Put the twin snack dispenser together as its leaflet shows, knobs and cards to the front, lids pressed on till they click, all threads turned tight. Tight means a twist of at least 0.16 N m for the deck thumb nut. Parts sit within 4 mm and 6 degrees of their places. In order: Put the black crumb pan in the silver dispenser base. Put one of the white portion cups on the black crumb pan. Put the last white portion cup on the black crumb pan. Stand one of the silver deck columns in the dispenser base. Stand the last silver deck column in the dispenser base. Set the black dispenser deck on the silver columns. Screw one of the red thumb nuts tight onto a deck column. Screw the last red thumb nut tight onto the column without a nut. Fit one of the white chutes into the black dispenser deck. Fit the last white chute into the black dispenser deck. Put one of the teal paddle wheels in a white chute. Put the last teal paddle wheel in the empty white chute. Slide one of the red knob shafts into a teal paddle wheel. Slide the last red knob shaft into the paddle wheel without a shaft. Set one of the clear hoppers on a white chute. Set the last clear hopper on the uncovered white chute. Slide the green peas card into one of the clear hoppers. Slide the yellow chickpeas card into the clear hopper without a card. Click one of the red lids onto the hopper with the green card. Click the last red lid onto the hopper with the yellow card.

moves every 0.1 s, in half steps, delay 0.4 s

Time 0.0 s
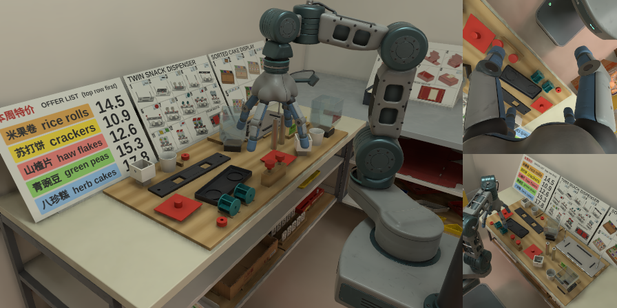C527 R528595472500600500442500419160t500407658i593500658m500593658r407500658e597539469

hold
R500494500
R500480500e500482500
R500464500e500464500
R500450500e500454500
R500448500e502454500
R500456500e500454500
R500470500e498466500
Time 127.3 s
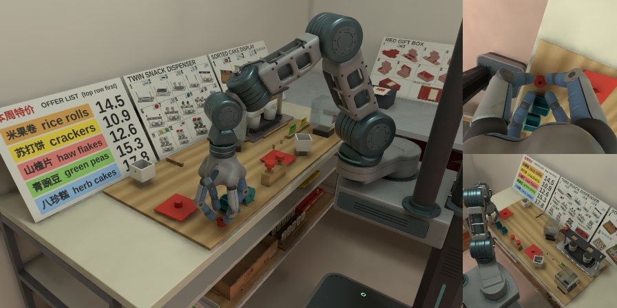C527 R498636444500600500452500588036t500473658i527500657m500528657r473500658e557534464

R502532502
R502526500
R502514500
hold
hold
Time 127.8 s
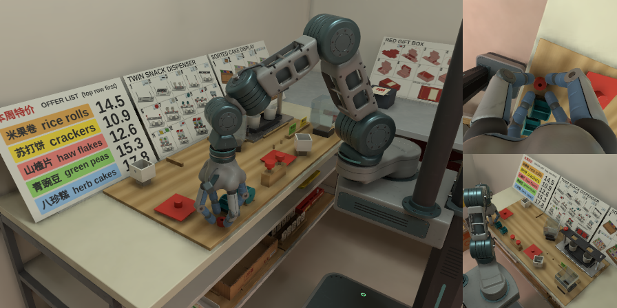C527 R498641444500600500452500588036t500473658i527500657m500528657r473500658e555536464

hold
Rt500505500i490500500m500489500r505500500
hold
Rt500505500i495500500m500495500r505500500
Rt500506500i496500500m500496500r506500500
Rt500501499i499500499m500498499r502500499
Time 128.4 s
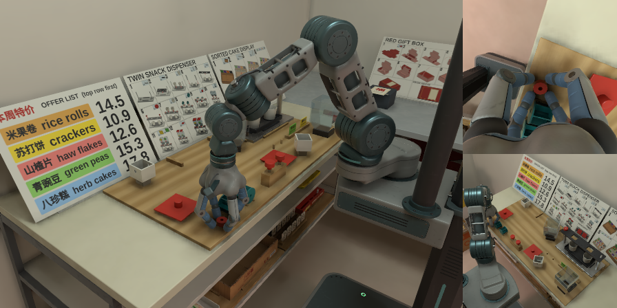C527 R498642444500600500452500588036t500473658i527500657m500528657r473500658e554536463

Rt500509495i484500492m500484492r514500493
Rt500518490i472500483m500471483r527500484
Rt500524486i464500476m500464475r535500477
Ri466500477m500465476
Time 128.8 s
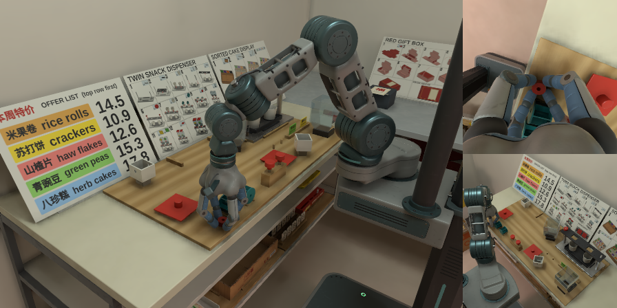C527 R498642444500600500452500588023t500478658i520500658m500520658r478500658e554536463

hold
hold
R500480500t500522488
R500456502
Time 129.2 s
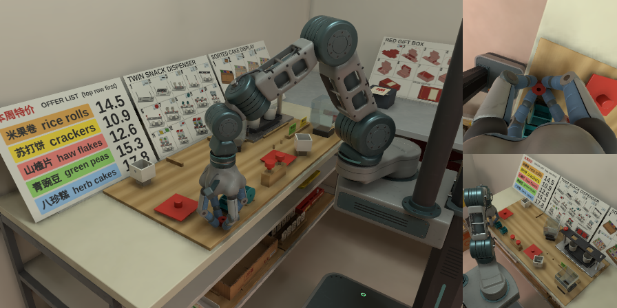C527 R498642444500600500452500588019t500480656i518500657m500518657r479500657e554536463

R505436515
R511430535500496500500
R519430565500482500500
R527436594500468500500
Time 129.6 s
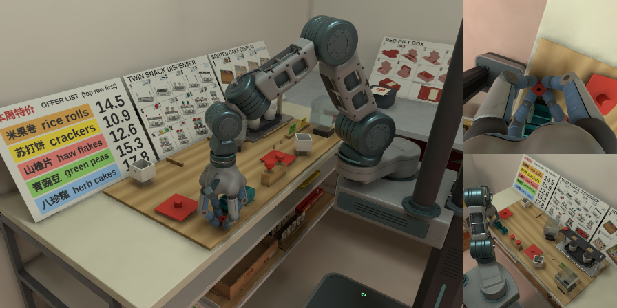C527 R498640444500600500452500588019t500480656i518500657m500518657r479500657e556535464

R535450614500460498500
R537460621502456498500e554482551
R539470623502454498500
R538474625500454498500
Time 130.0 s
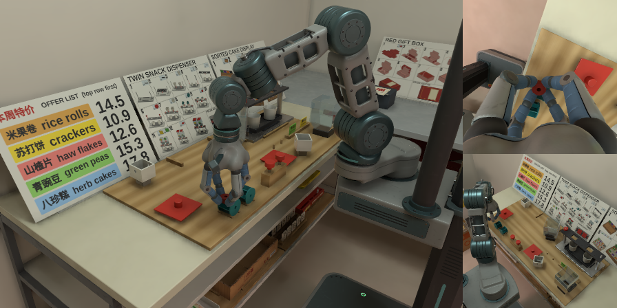C527 R501625454499600499445500583019t500480656i518500657m500518657r479500657e567529473

R537480629500452498500
R537482629502448498500
R540482625502448498500
R538482625500448498500
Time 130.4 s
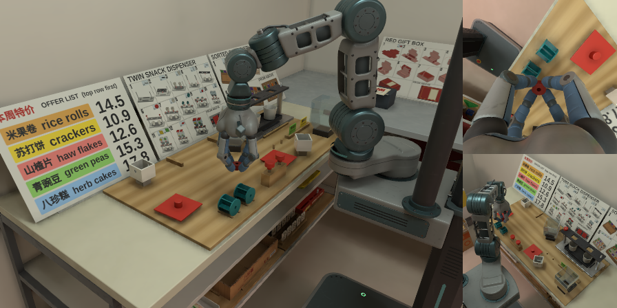C527 R509617479499600500421500561019t500480656i518500657m500518657r480500657e578526484

R537484629500446498500
R537484629502444498500
R540484627502446498500
R538484625500446500500
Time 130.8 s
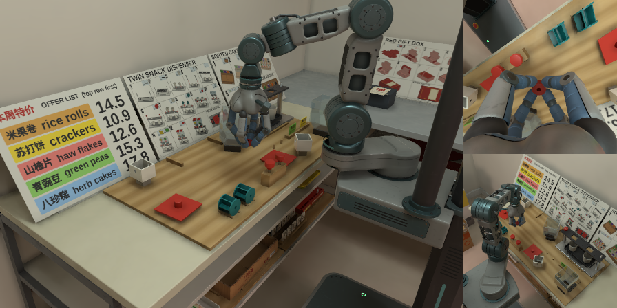C527 R517613506499600500404499529019t500480656i518500657m500518657r480500657e586526494

R538484627500446500500
R538482627502446498500e499498551
R540482625502446498500
R539482623502448500500
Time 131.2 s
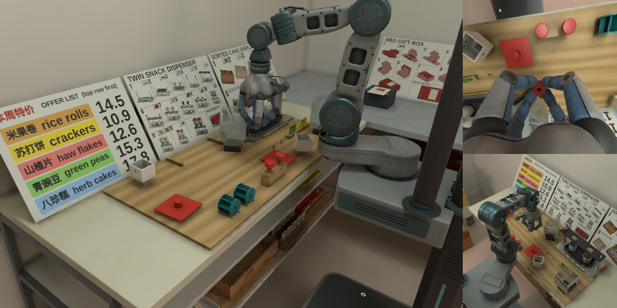C527 R525609533500600500401500489019t500480656i518500657m500518657r480500657e589526505

R538484627502448500500
R538484627502450498500
R536484625502450500500
R537484623500452500500t500521488i466501477m501465476r534501478
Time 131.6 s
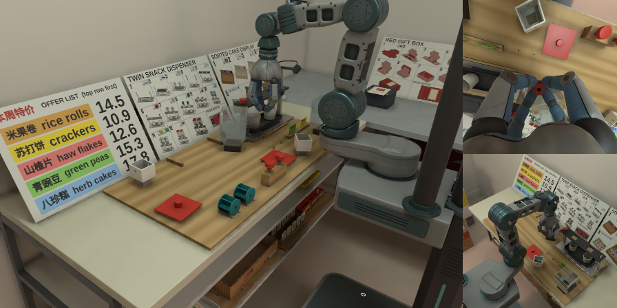C527 R533605560500600499413500451019t500480656i518500657m500518657r480500657e589526518

R538484625502454500500i466501476m501465475r534501477
R538488625502456500500i466501476m501465475r534501477
R538490625502458500500i466501476m501465475r534501477
R536494625502464500500i466501477m501465476r534501478
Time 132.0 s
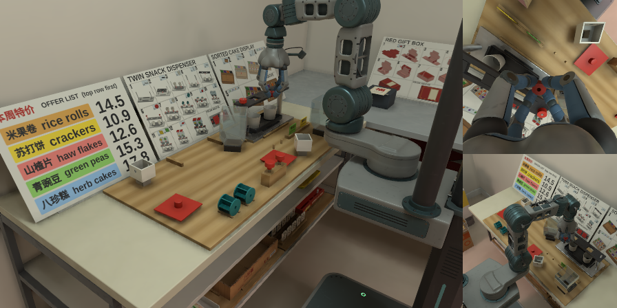C527 R541602587500600500437500422019t500480656i518500657m500518657r480500657e587527535

R533502614502478500500i466501477m501465476r534501478
R528508596502490500500i466501477m501465476r534501478
R520516568i466501477m501465476r534501478
R511522541i466501476m501465475r534501477
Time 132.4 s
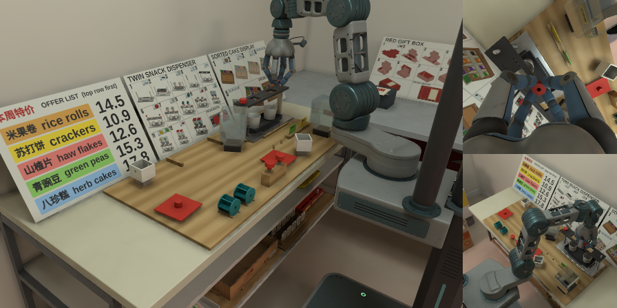C527 R550599614500600499465500406019t500480656i518500657m500518657r480500657e587531555

R504516517i466501476m501465475r534501477
R501506506i466501477m501465476r534502478
Ri466502477m501465476r534502478
Ri466502477m501465476r534502478
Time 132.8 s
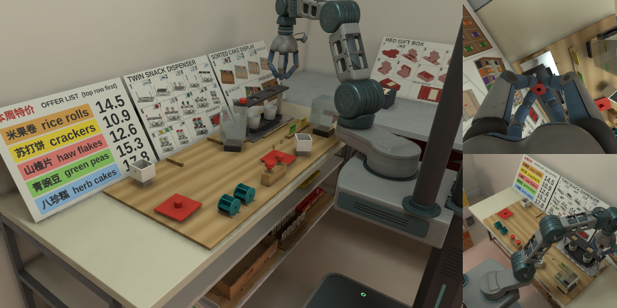C527 R555602632500600499472499404019t500480656i518500657m500518657r480500657e586537568

Ri466502476m501465475r534502477
Ri466502476m501465475r534502477
Ri466502476m501465475r534502477
Ri466502477m501465476r534502478
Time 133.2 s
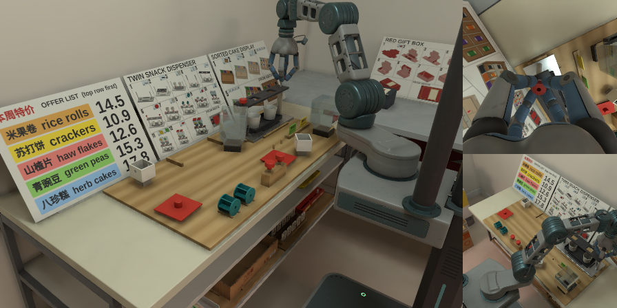C527 R555603633500600500471500404019t500480656i518500657m500518657r480500657e586537568

Ri466502477m501465476r534502478
Ri466502476m501465475r534502477
Ri466502476m502465475r534502477
Ri466502476m502465475r534502477
Ri466502476m502465475r534502477
R498502498i466502476m502465475r534502477
R497506495i466502476m502465475r534502477
R497510497i466502476m502465475r534502477
R498510500i466502476m502465475r534502477
R500510500t500521489i466502477m502465475r534502478
R500510500i466502477m502465475r534502478
R500510500i466502477m502465475r534502478
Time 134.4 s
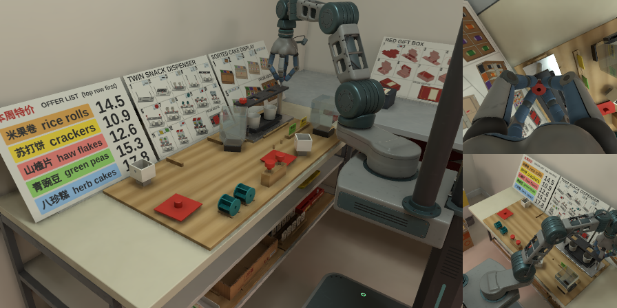C527 R555604633500600500471500404019t500480656i518500657m500518657r480500657e586537568

R500510500i466502476m502465475r534502477
R500510500i466502476m502465475r534502477
R500508498i466502476m502465475r534502477
R500506498i466502477m502465475r534502478
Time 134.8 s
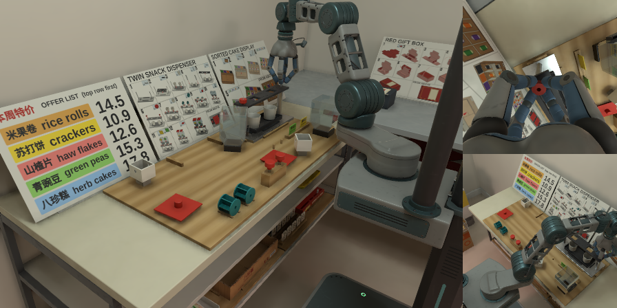C527 R555606633500600500471500404019t500480656i518500657m500518657r480500657e586537568

Ri466502476m502465475r533502478
Ri466502476m502465475r533502477
Ri466502476m502465475r533502478
R500502500500508500500t500520489i468502478m502467477r532502479
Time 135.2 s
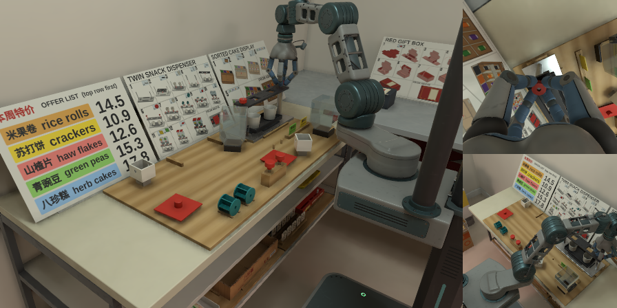C527 R555608633500600501471501404019t500480656i518500657m500518657r480500657e586537568

R500502500498546500500t500518491i470502481m502469480r529502482
R500502500498590500500t500516492i472502483m502471482r527502484
R500502500500612500500t500515493i473502484m502472483r526502485
R502502500500616500500i474502484m502473483r525502485
R502502500498616500500t501514493i475502485m502474484r524502486
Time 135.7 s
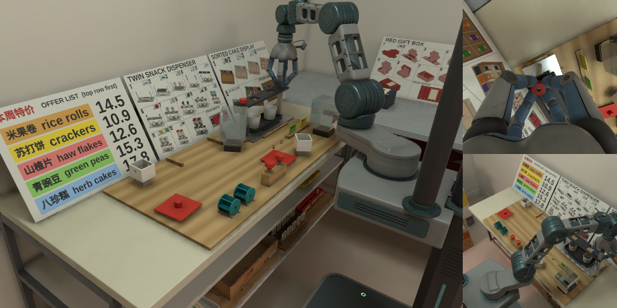C527 R555608633500600501466501406019t500480656i518500657m500518657r480500656e586537568

R502502500498616500500t501514494i475502486m502474485r524502487
R502502498498616500500t501513494i476502486m502475485r523502487
R504504499498616500500i476502486m503475485r523502487
R504504499498616500500i476502486m503475485r523502488e483508494
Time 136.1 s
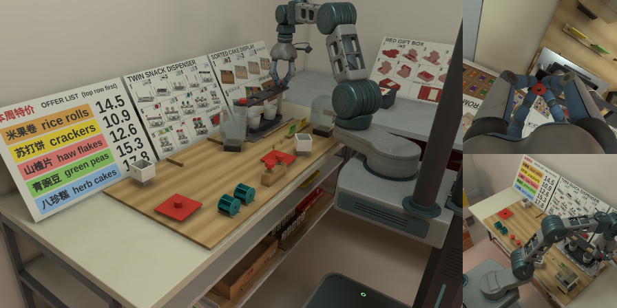C527 R554608633500600500409500459020t500479657i518500657m500518657r479500657e584538567

R504502499498616500500i476502486m503475485r522502488
R505502497498616500500i476502486m503475485r522503488
R505504497498616500500i476502486m503475485r522503488
R505504497498616500500i476503486m503475485r522503488
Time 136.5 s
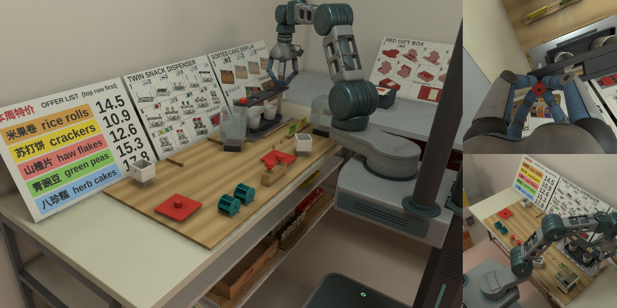C527 R554608633500600500409500541020t500479657i518500657m500518657r479500657e581539566

R505502495498616500500t501512494i476503486m503475485r522503488
R503504495500616500500i476503486m503475485r522503488
R503504495500616500500i476503486m503475485r522503488
R503502495498614500500i476503486m503475485r522503488
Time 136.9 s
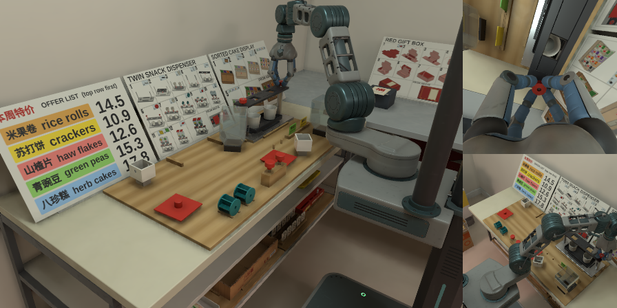C527 R554608634500600500470500596020t500480657i518500657m500518657r479500657e579540565

R503504495498614500500i476503486m503475485r521503488
R501504494498616500500i476503486m503475485r521503488
R501502494500616500500t501512495i476503486m503475485r521503489
R501504494500614500500i476503486m503475485r521503489
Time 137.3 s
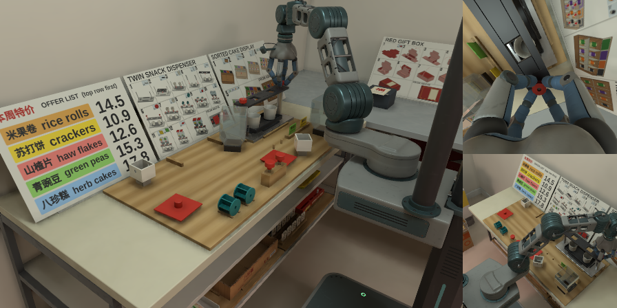C527 R555608634500600501552500585020t500480656i518500657m500518657r480500657e577541565

R501504494500614500500t501512495i476503486m503475485r521503489
R499504496498616500500i476503486m503475485r521503489
R499504496498616500500i476503486m503475485r521503489
R499504496500616500500i476503486m503475485r521503489
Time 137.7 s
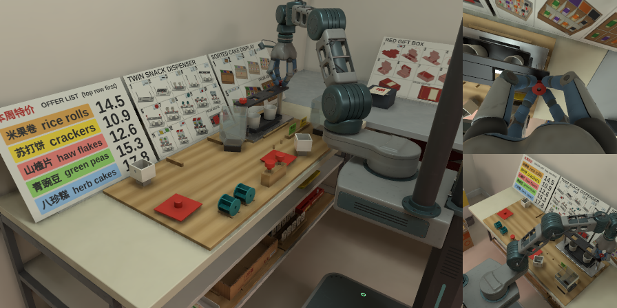C527 R555608634500600501598500518020t500479657i518500657m500518657r480500656e576542564

R498504498500608500500i476503486m503475485r521503489
R498504498500568500500t501513494i475503485m503475485r521503489
Rt501513494i475503485m503475485r521503489
R498502498500504500500i475503485m503475485r521503489
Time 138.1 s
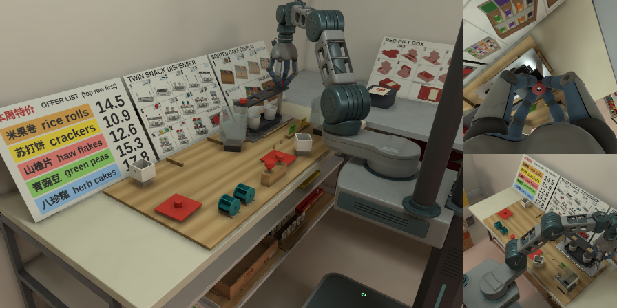C527 R555608633500600500579500438020t500479657i518500657m500518657r480500656e575543563

Ri475503486m503475485r521503489
Ri475503485m503475485r521503489
Rt500509496i481502489m503481489r516502492
R498504500498498500500t500503499i493501497m501493497r505501498
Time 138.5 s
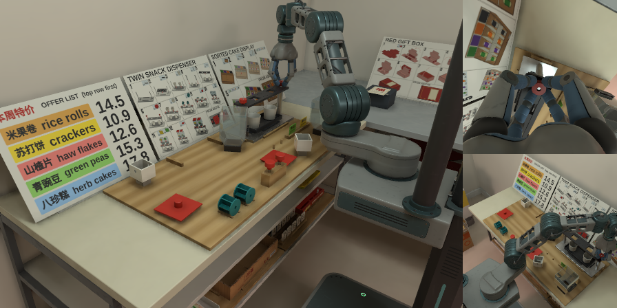C527 R555608633500600501547501412020t500479657i518500657m500518657r479500657e575544563

R498504500498490500500t500499500i501500500m500501500r499500500
R498504500500450500500t500497500i503500500m500503500r497500500
R498504500500408500500t500495500i505500500m500505500r495500500
R500502500500386498500t500494500i508500500m500508500r493500500
R500500500500382500500t500494500i508500499m500508500r496500500
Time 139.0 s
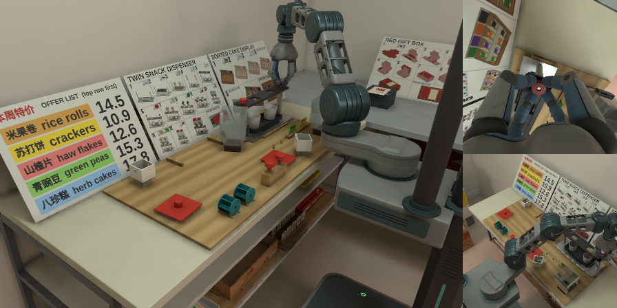C527 R555608633500600500548501412021t500478657i519500657m500519657r479500657e575544564

R500498498500382500500t500498500i505500500m500505500
R502498500500384500500i501500500m500502500
R500500500500384500500
R500502500500384500500
